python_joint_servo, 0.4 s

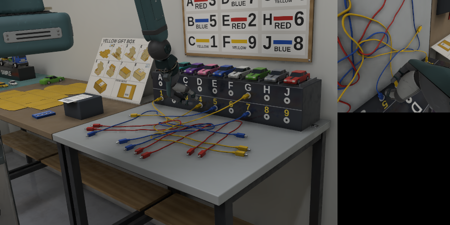R joints -25 68 98 -18 -104, 592 205 70, 74 -30 -60, -18 77 -61, 11, tips 15 29 124, 15 66 125, 7 44 68. Torso joints 809. Base. Camera -28 -909 407, 41 87 -28, 89 -44 -7
arm.servo_j([-0.432, 1.180, 1.716, -0.318, -1.815])
arm.gripper.move(0.011)
arm.move_thumb(0.015, 0.029, 0.124)
arm.move_index(0.015, 0.066, 0.125)
arm.move_middle(0.007, 0.044, 0.068)
torso.move(0.809)
base.move(0.000, 0.000, 0.000)

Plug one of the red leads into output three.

arm.servo_j([-0.530, 1.045, 1.970, -0.454, -1.256])
arm.move_thumb(0.015, 0.028, 0.124)
arm.move_index(0.015, 0.065, 0.125)
arm.move_middle(0.007, 0.044, 0.072)
